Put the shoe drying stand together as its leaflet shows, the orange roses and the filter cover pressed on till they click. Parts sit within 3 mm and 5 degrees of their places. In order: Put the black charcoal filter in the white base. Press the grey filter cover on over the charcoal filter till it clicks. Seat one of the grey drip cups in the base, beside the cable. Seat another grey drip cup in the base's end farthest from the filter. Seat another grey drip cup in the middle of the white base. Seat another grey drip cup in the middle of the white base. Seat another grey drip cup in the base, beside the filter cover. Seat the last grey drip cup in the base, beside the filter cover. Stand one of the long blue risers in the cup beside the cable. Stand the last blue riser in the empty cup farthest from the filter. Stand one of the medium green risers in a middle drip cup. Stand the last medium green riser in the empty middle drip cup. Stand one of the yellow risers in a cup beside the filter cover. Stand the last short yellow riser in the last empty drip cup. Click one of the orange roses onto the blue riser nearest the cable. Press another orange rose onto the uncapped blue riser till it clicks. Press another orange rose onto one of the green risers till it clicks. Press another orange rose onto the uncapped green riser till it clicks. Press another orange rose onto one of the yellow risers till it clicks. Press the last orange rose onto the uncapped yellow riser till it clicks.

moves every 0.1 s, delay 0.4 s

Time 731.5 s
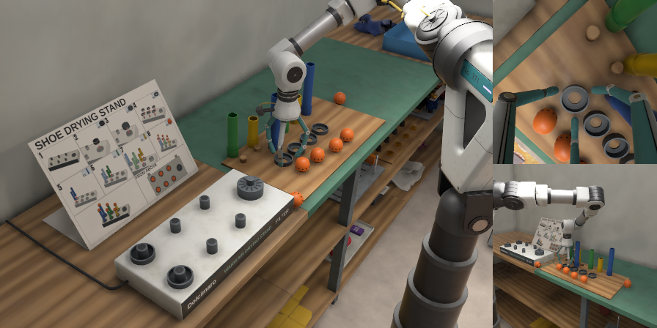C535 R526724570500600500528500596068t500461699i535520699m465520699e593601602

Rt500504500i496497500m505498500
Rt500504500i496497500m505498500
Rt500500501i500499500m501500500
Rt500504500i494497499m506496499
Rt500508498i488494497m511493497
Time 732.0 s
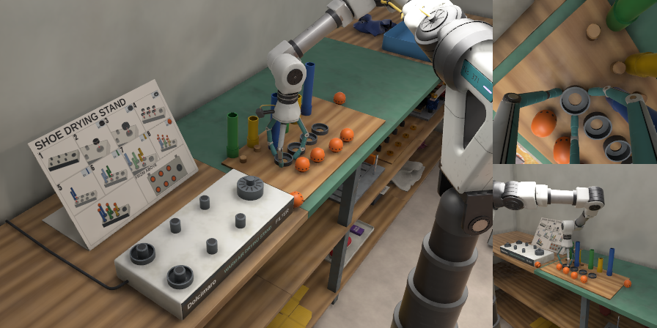C535 R526724570500600500528500596056t500466699i530518699m470517700e592601602

Rt500512497i485492496m514491496
Rt500511497m514491496
hold
hold
R501487499
R500473497
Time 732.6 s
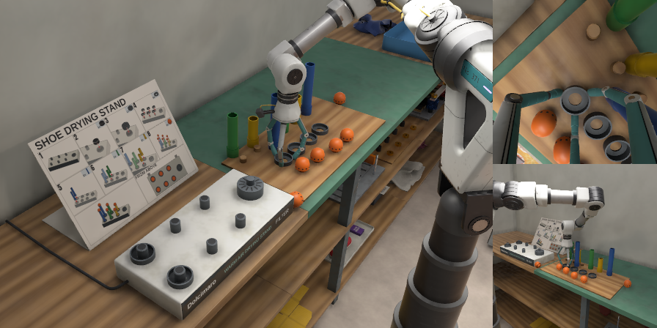C535 R526724570500600500528500596053t500468699i528517699m472516700e592601602

R494457489
R486451479
R476452466
R469457457
R465462451
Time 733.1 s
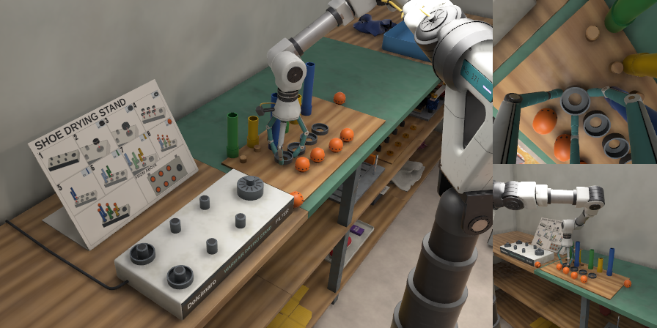C535 R526719570500600500528500596052t500468699i528517699m472516700e595599602

R462465448
R461469447500499500500e451526487
R460472446
R459475445
R459477443
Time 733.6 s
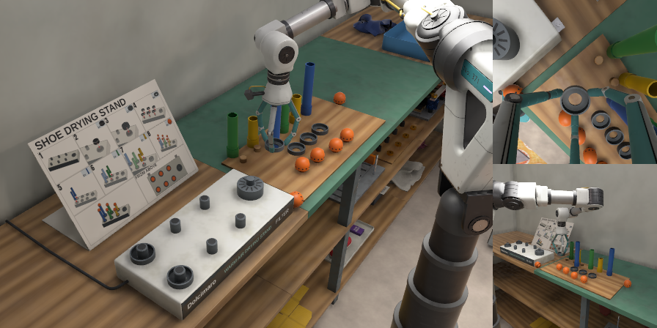C535 R515701555500600500528500596052t500468699i528517699m472516700e585605601

R459481442
R458483442
R458487442500499500500
R458490442
R458493441
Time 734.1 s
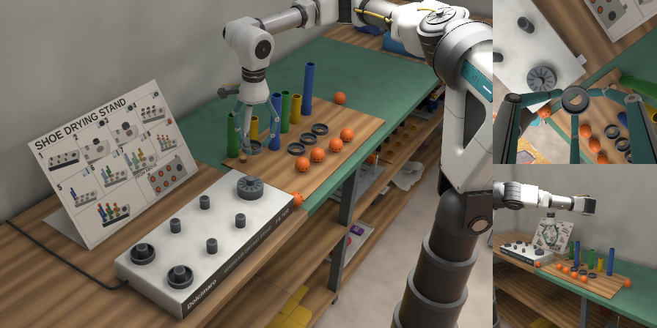C535 R497690534500600500527500596052t500468699i528517699m472516700e560615592

R457496441
R457500441
R458504441
R458509442500499501500
R459514443
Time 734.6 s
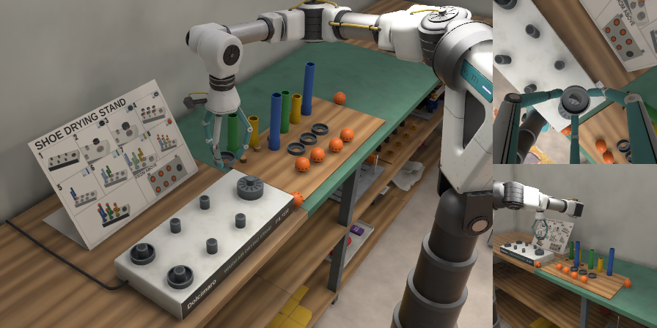C535 R479685511501600500526500597052t500468699i528517699m472516700e537621573

R464526449
R470535457
R481539472
R490536485
R497525495
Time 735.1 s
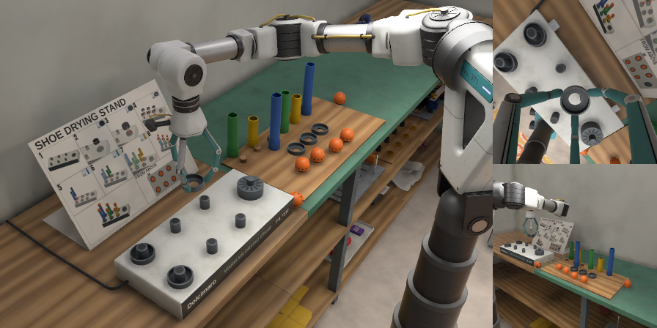C535 R461688487502600500525500597052t500468699i528517699m472516700e520624549

Ri486493497m514490496
hold
R501501499500500501500
hold
hold
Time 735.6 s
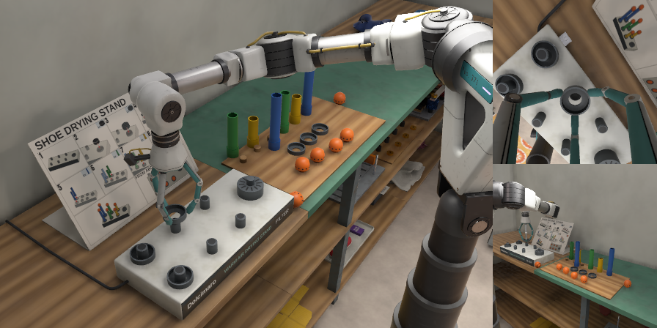C535 R453702478501600500525500597052t500468699i528517699m472516700e518628540

hold
R501501499
R501503499501500501500
R501506499
R502507499
R501508499
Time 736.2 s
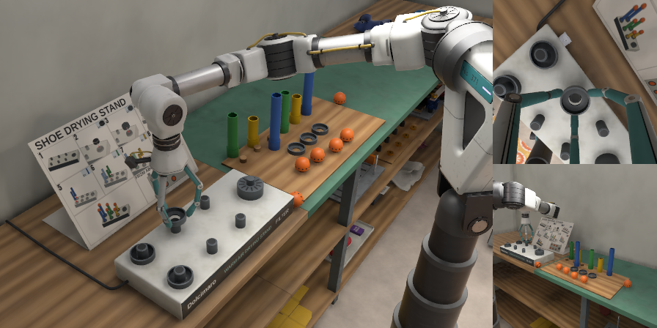C535 R453702478500600500525500597052t500468699i528517699m471516700e518629540

R501508499t500510498i488492497m514491496
R501508499
R502508499
R501507499
R501507499
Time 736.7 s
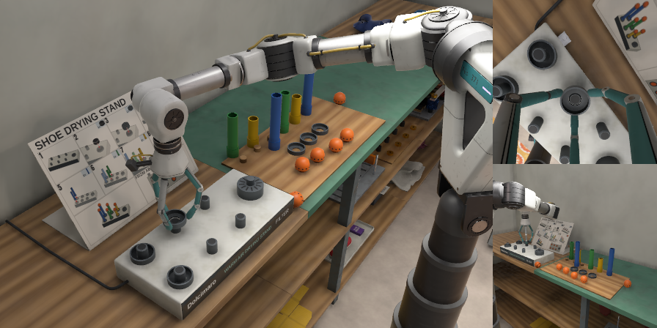C535 R453705478499600500525500597052t500468699i528517699m471516700e518630540

R501507499
R501508499
R501508499
R501508499
R501508499
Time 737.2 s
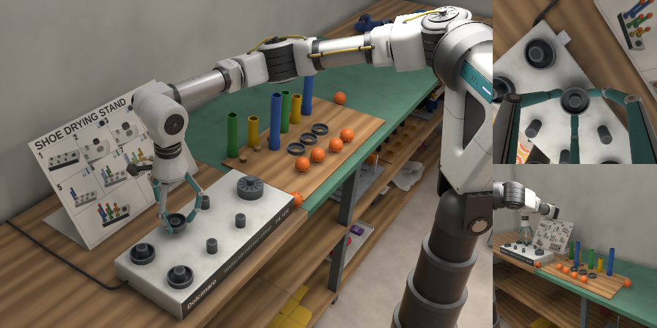C535 R453708478500600500525500597052t500468699i528517699m471516699e518631540

R501508499
R501508500
R501508500
R501508500
R501508500
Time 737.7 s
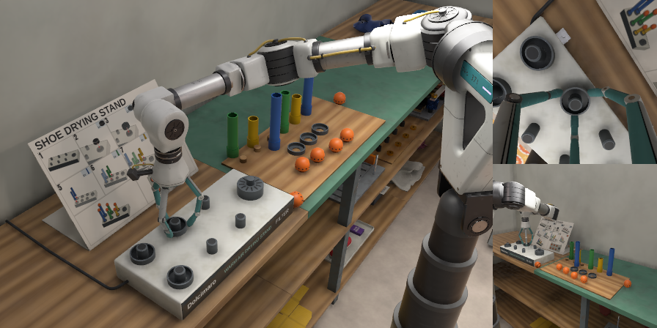C535 R453711478500600500525500597052t500468699i528517699m471516699e518632539

R501500499
hold
hold
hold
hold
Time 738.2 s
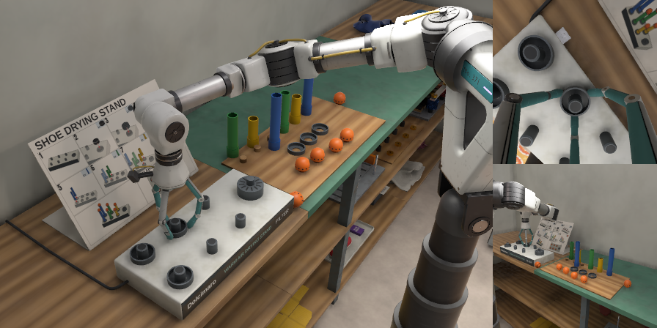C535 R453712478499600500525500597052t500468699i528517699m471516699e518633539

hold
Rt500505499i494496499m507496499
Rt500499500i500500501m500500501
Ri501500500m499500500
Rt500499500i501501500m499501500
Rt500498500i502501499m498501499
Rt500497500i502501500m498501500
Rt500493500i506503500m494503500
Rt500493500
hold
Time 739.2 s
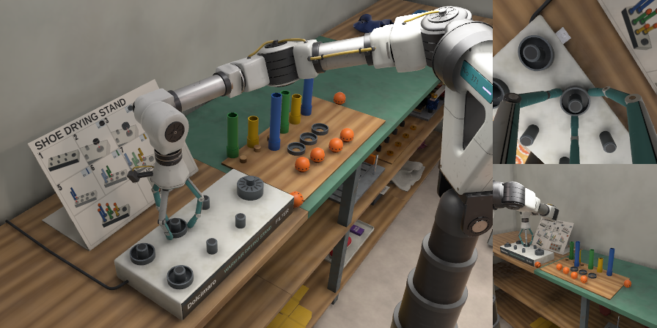C535 R453712478499600500525500597057t500466699i530518699m469518699e518632539

Ri502501500m499501500
hold
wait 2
R502500500
hold
hold
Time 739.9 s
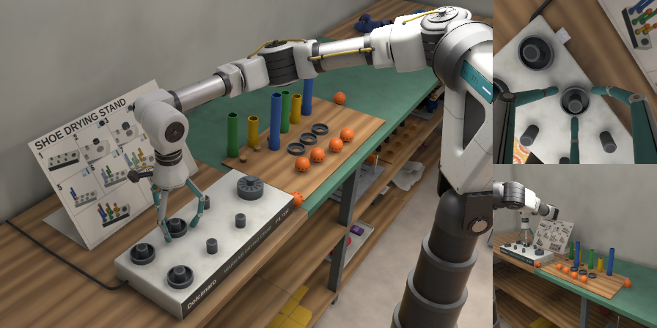C535 R453712478499600500525500597071t500458699i536521699m464521699e518632539

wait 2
R502487500t500494500i505503500m495503500
R502473500
R507457505500501500500
R514452511500503499500
R527457524500507499500
R538467535500510499500
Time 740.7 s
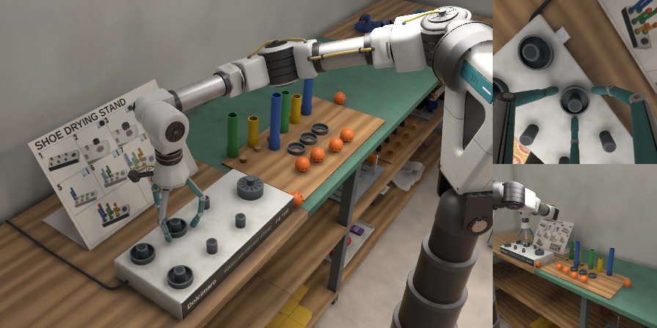C535 R454710479499600500525500597077t500454699i539523699m461522699e518631540

R547477544500512500500
R552483548500513500500
R553485548500514499500
R553487549500514499500
R552490549500514498500
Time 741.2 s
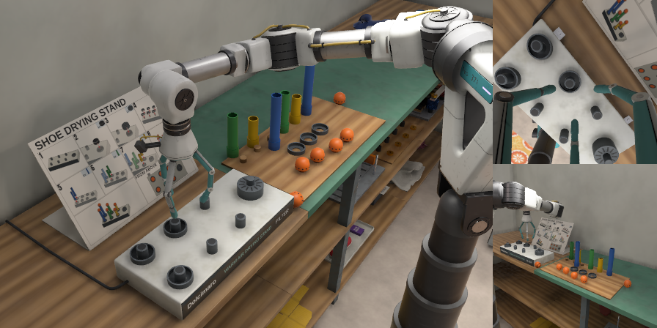C535 R462693486499600500533500595082t500452699i541524699m459523699e524625555

R551492550500514499500
R551494551500514499500
R551495552501513499500
R551497553500513499500
R550499553500513499500
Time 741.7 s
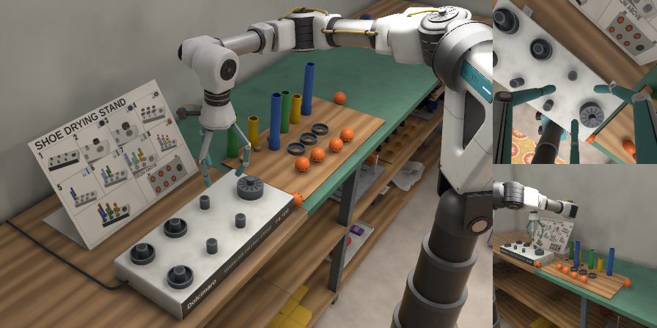C535 R483687506499600500550501586082t500452699i541524699m459523699e542622577

R549501553500514499500
R548502553500514499500
R547503553500514499500
R547505555500514499500
R547506555500514499500
